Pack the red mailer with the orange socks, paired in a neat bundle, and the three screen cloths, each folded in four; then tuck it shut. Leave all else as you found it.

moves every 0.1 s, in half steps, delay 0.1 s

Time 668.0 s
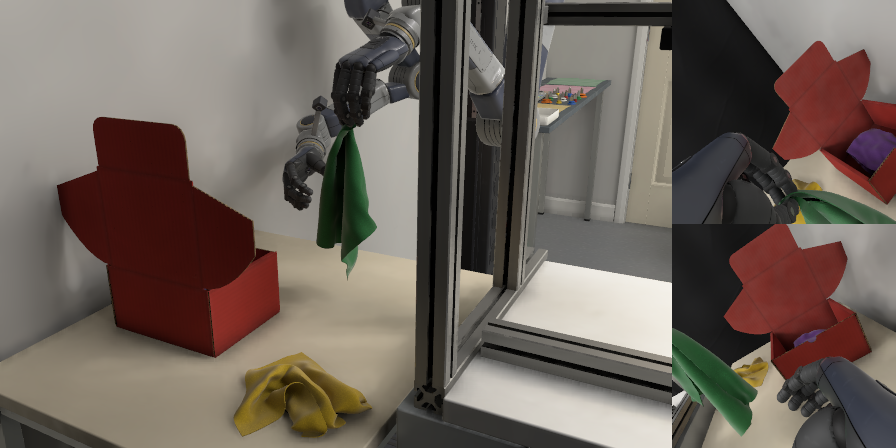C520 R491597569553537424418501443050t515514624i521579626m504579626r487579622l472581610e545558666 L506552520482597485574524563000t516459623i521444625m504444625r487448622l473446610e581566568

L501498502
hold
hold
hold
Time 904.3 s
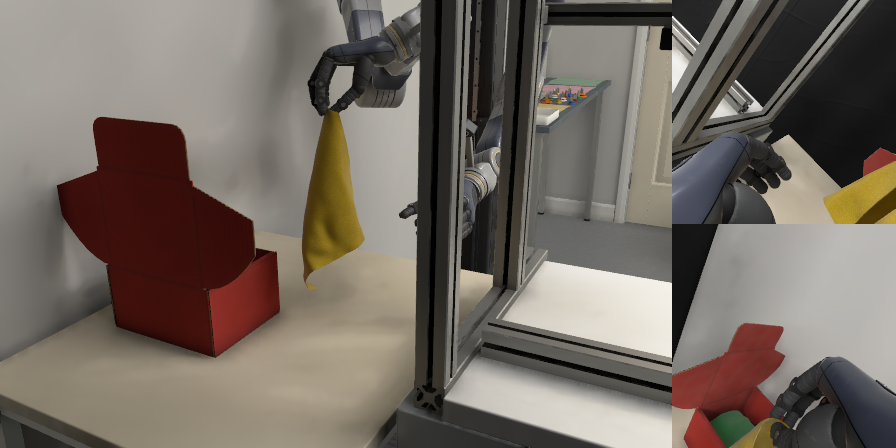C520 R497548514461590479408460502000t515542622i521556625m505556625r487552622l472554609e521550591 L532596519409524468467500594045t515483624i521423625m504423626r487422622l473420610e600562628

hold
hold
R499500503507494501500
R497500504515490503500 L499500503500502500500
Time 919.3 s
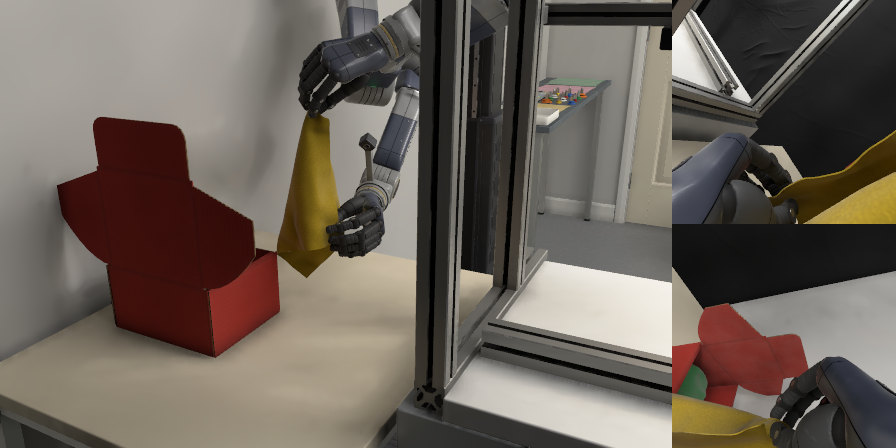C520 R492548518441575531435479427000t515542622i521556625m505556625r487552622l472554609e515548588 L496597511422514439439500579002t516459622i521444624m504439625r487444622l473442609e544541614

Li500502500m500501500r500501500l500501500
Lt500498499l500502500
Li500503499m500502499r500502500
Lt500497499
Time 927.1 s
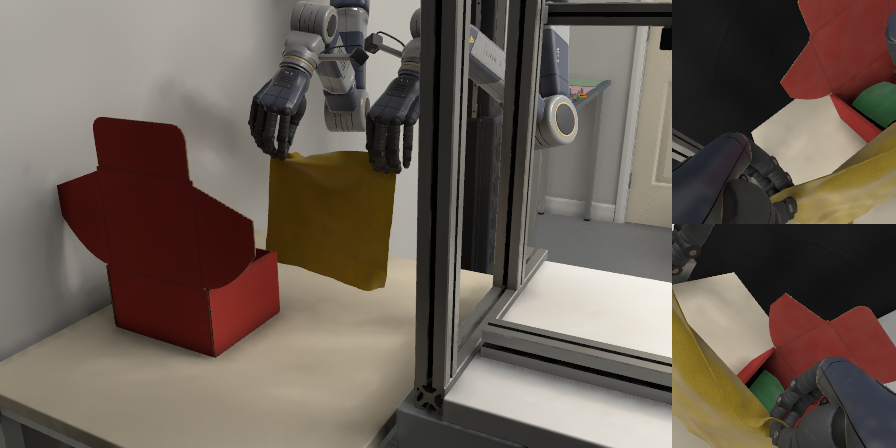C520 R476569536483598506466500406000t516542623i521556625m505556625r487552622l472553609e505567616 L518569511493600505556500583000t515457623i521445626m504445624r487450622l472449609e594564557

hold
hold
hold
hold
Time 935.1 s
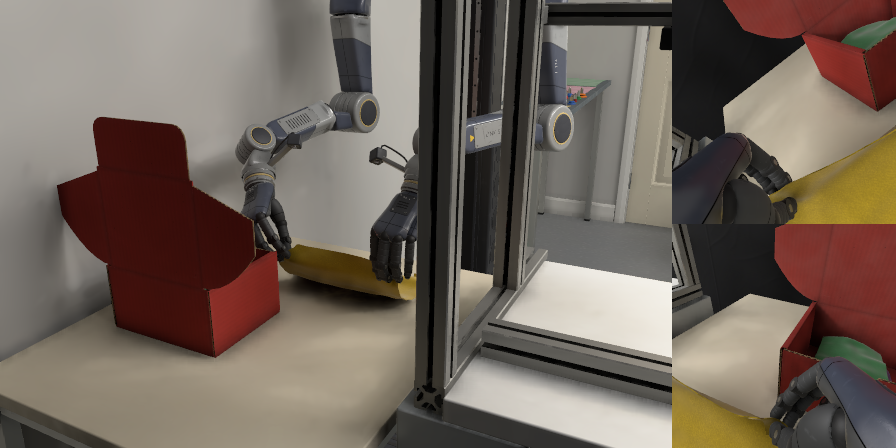C520 R474617537548584474458496409000t516542623i521556625m505556625r487552622l472553609e509571634 L519617511491600502556504583000t515457623i521445626m504445624r488450622l472449609e601571580

L501498502
hold
hold
hold
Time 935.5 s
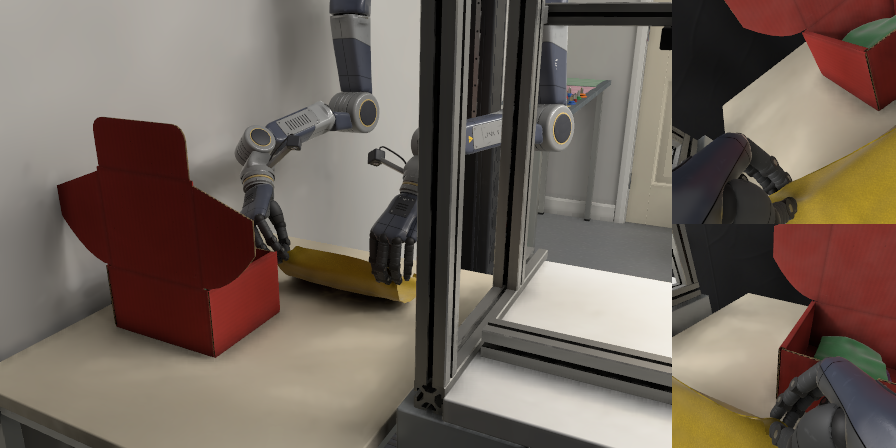C520 R474617537547584474458496409000t516542623i521556625m505556625r487552622l472553609e509571633 L519617511491600502556503583000t515457623i521445626m504445624r488450622l472449609e601571579

R507494512 L507494512498500501500
R513488523499498503500 L511488524
R515486531498496505500 L515486531498500501500
R515486531497494506500 L515486531497502502500
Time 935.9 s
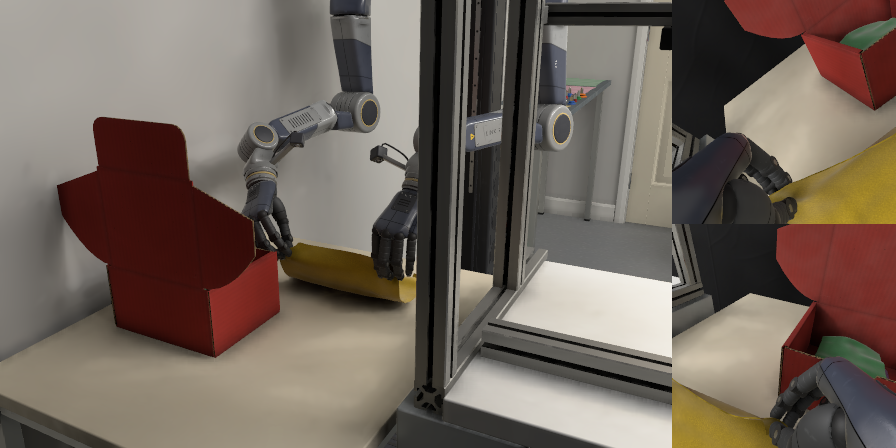C520 R476616540546585474459495409000t516542623i521556625m505556625r487552622l472553609e510572636 L520616514491600501556504583000t515457623i521445626m504445624r488450622l472449609e602572583

R516492528497492506500 L514492529
R516496525498492508500 L515498526497500502500
R516500525498492508500 L515500526497500504500
R517500527496492509500 L517500527497500502500
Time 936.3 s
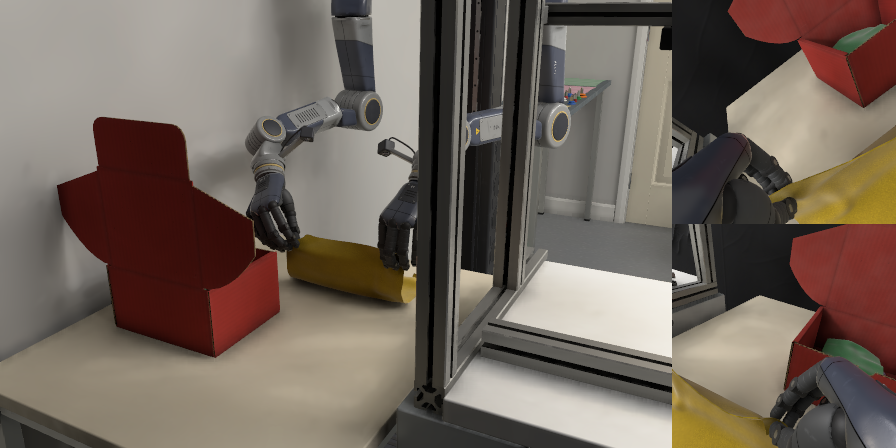C520 R479614546543587475464491407000t516542623i521556625m505556625r487552622l472553609e511572643 L523614520489599499556507582000t515457623i521445626m504445624r488450622l472449609e603572591

R518498529496492509500 L518500529497500502500
R517500527496490509500 L517502530497500502500
R515506526497488511500 L515506526495500503500
R515510522498488513500 L514512524495500503500
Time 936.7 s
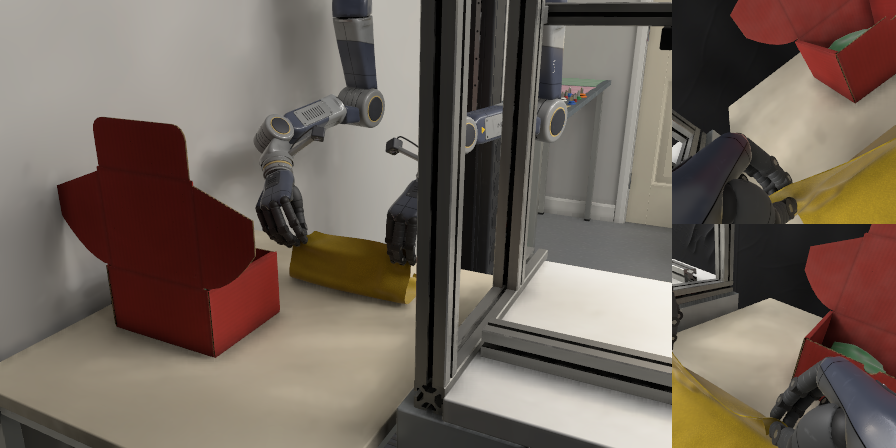C520 R482615551538589475472486405000t516542623i521556625m505556625r487552622l472553609e513571651 L526615526487599496556510582000t515457623i521445626m504445624r488450622l472449609e605571602

R515514522499486514500 L515516523496500505500e500488548
R515514522499486514500 L515514522496500505500
R515514523498486513500 L514514524495500503500
R515512522498486513500 L513514523495500503500
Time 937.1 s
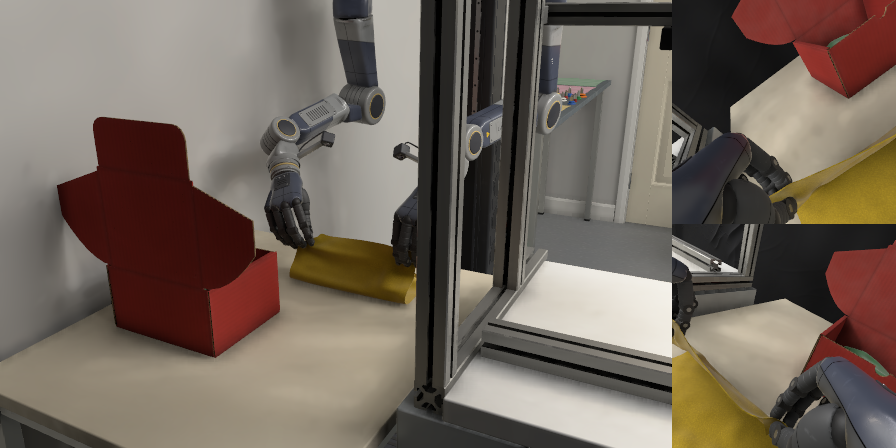C520 R485618556531592478483482403000t516542623i521556625m505556625r487552622l472553609e514571656 L529618530484599493556515582000t515457623i521445626m504445624r488450622l472449609e605568612

R510508513 L510508513497500502500
R505502504 L505502504
hold
hold
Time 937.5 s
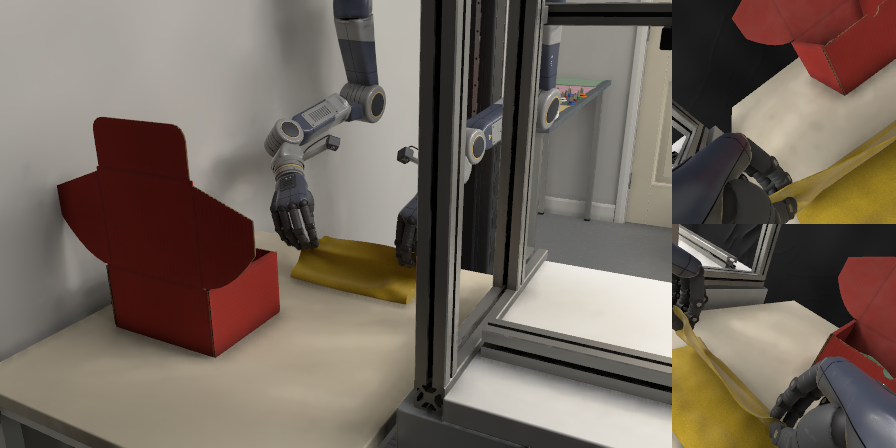C520 R486620558528594478489481402000t516542623i521556625m505556624r487552622l472553609e514570658 L530619533484598490555517581000t515457623i521445626m504445624r488450622l472449609e606567616

hold
hold
hold
hold
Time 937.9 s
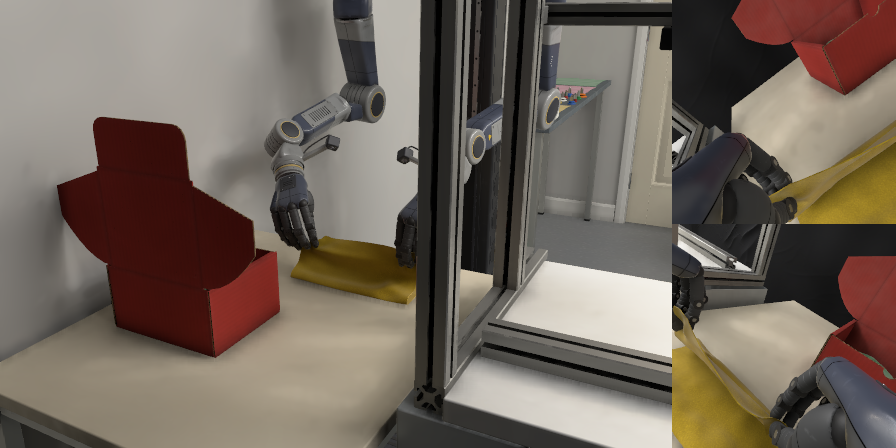C520 R486620558528594478489481402000t516542623i521556625m505556624r487552622l472553609e514570658 L530619533484598491555517581000t515457623i521445626m504445624r488450622l472449609e606567616

hold
hold
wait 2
R494500490499498503500 L495500491498500501500
R487502477 L488502479497500502500
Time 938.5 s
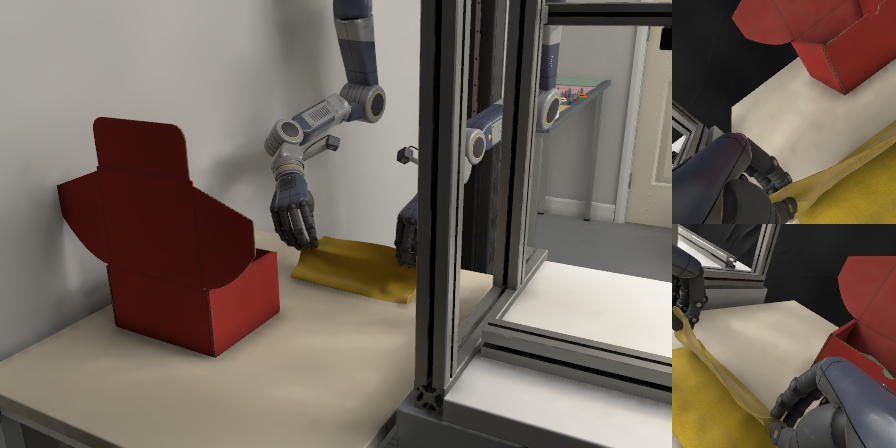C520 R486620558528594479489481402000t516542623i521556625m505556624r487552622l472553609e514570658 L530620533484598491555517581000t515457623i521445626m504445624r488450622l472449609e606567616

R484502472499498503500 L486504471
R484504472500496504500 L484504472498500501500
R485504474 L484504472497500504500
R487502477497498504500 L486502476496500505500
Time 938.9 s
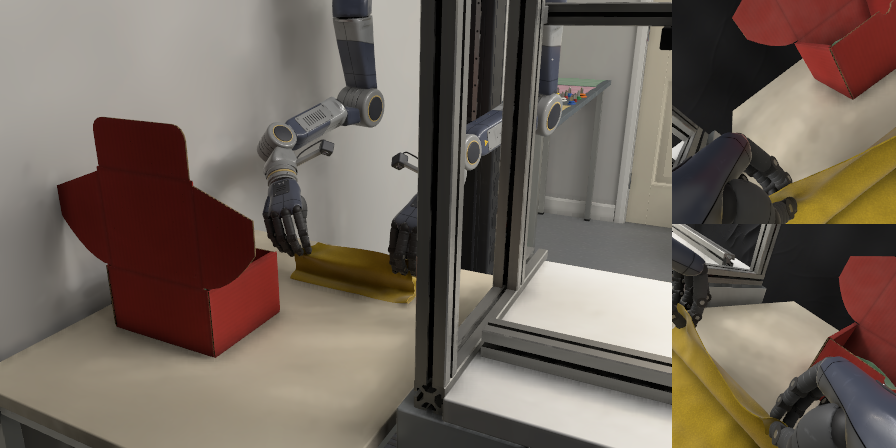C520 R482621551526594479492481402000t516542623i521556625m505556624r487552622l472553609e513571651 L527621526483598489555519581000t515457623i521445626m504445624r488450622l472449609e605569610

R495506491497494506500 L495508491493500504500
R503512505498492508500 L507514508490500506500
R509510516499492510500 L512512516491500508500
R514506520499492510500 L512506521492500507500
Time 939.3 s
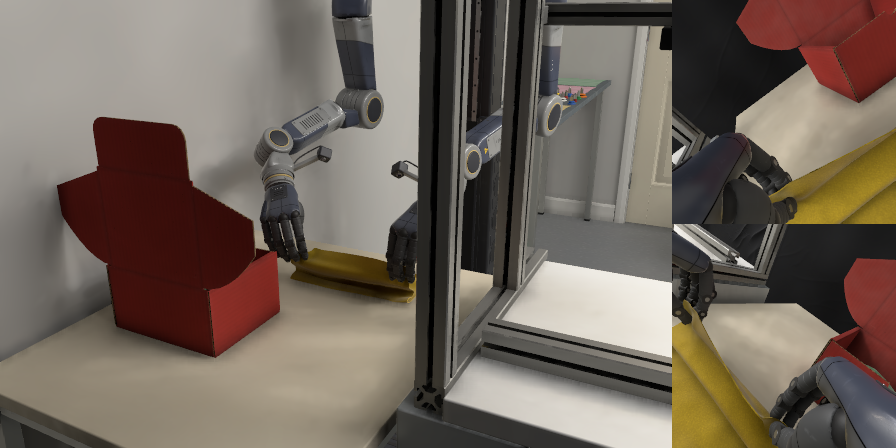C520 R481623550523595479497479402000t516542623i521557625m505556624r487552622l472553609e512572648 L526623525479596483554526580000t515457623i521445626m504445624r488450622l472449609e605569609

R514504520499492507500 L512504521493500504500
R513504518501492506500 L514506520493500504500
R513504518502492508500 L514506520493500504500
R513506518500492509500 L512506521493500504500
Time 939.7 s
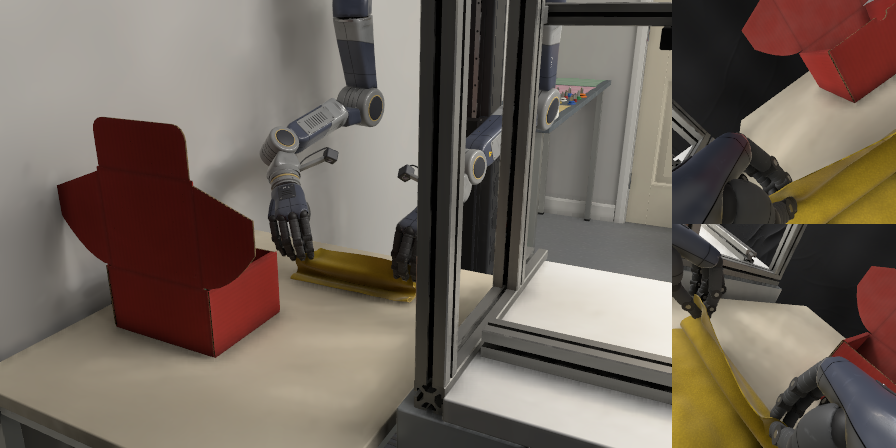C520 R484624554518596480504479402000t516542623i521557625m505556624r487552622l472553609e513571652 L528624529475594478553532578000t515457623i521445626m504445624r488450622l472449609e606567616

R513506518500492509500 L514506520493500504500
R514506520503490510500 L515508522494500506500
R513506518506490510500i499494498 L514508520494500506500
R512508516505490509500 L514510520491500505500
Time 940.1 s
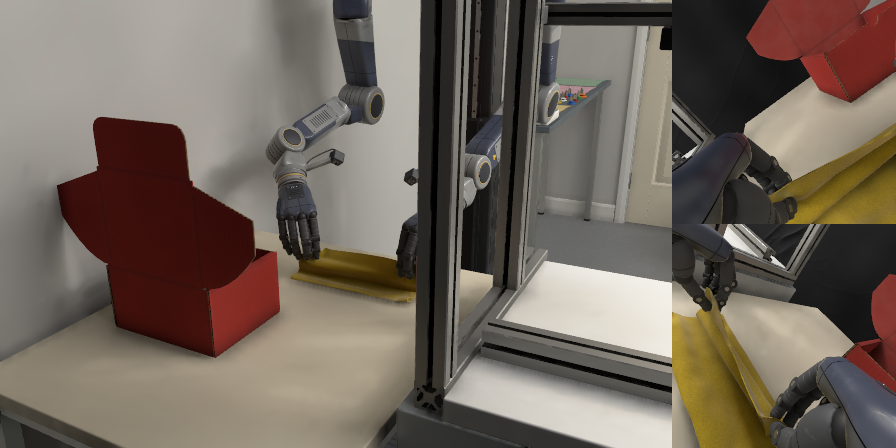C520 R486626558513598483512481403000t516542623i521557625m505556624r487552622l472553609e514570656 L530626533472592474552538577000t515457623i521445626m504445624r488450622l472449609e607565621

R512508516505490509500 L514510520491500505500
R512508516503490510500 L512508521494500506500
R507504512 L507504512
R503500505501498502500 L505500504498500501500
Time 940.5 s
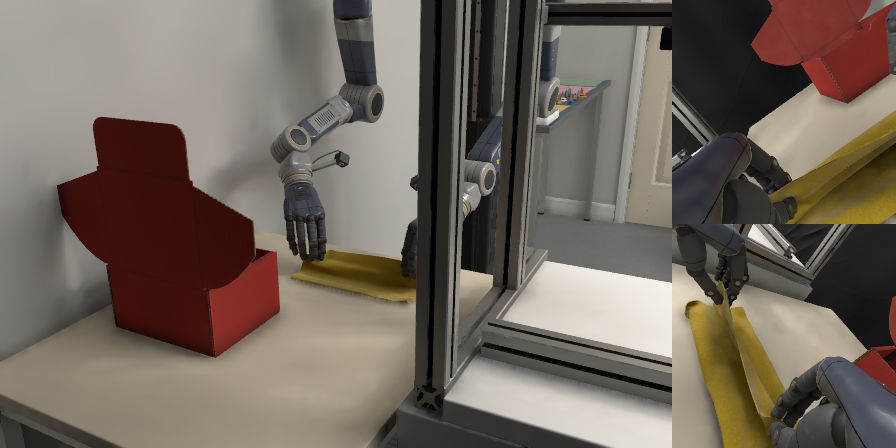C520 R488628561507599486520485403000t516542623i521557625m505555624r487552622l472553609e514570659 L533627537468590469551543574000t515457623i521445626m504445624r488450622l472449609e608562626

hold
hold
L500500500
R501500502 L501500502
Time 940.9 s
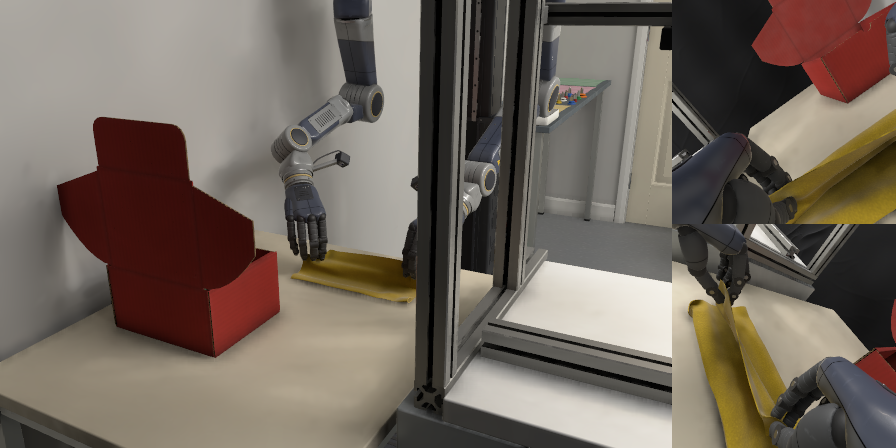C520 R488628561507599487521486403000t516542623i521557625m505555624r487552622l472553609e514570659 L533627537468590469551544574000t515457623i521445626m504445624r488450622l472449609e608562626

R505504504502498503500 L504504507493498504500
R510510506504494507500 L510508513488498507500
R513512507507494508500 L509510516486500508500
R515510506506494506500 L509510516485500506500
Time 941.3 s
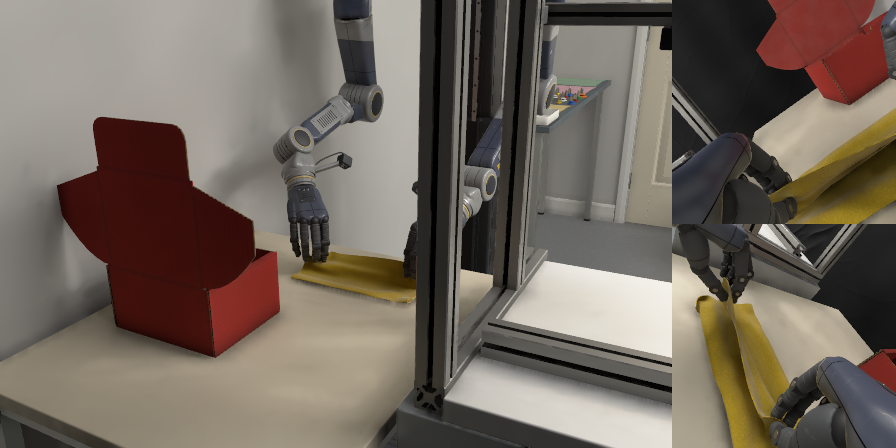C520 R489629562504599489524488404000t516542623i521557625m505555624r487552622l472553609e513570659 L534629538466587463549550572000t515457623i521445626m504445624r488450622l472449609e607561628

R511508503505496504500 L508508509489498504500
R507508501504498503500 L504504507495498503500
R503508498505500502500 L503504505497500502500
R503508498505500502500 L503506505497500502500
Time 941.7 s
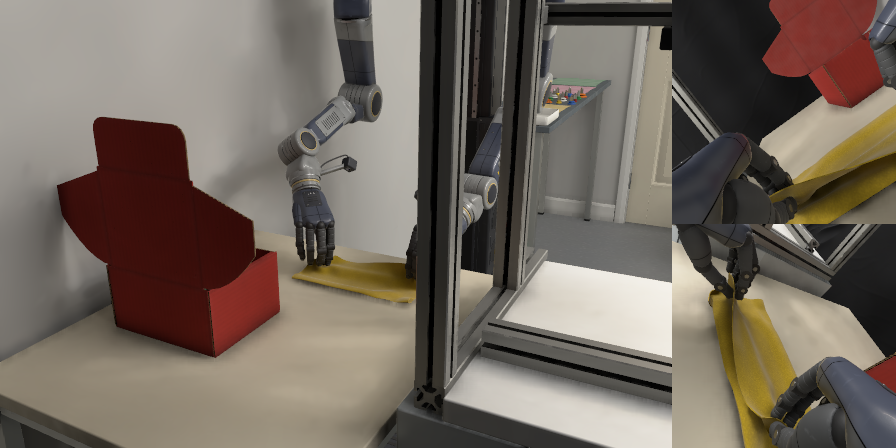C520 R491631563502600493526493404000t516542623i521557625m505555624r487552622l472553609e513570659 L535630540464583457547556569000t515457623i521445626m504445624r488450622l472449609e605560630

R503506498505500502500 L502504503495498503500
R504506500t500506498 L502502503
R504504503503500501500t500503499i500495499m500499500r500501500l500502500 L501502502498500501500t501496499i500505498m500501500r500498500l500498500
R500500504t499497501i500500499m500502501r500505500l500506500 L499498498t501503500i500500499m500498500r500493500l500494500
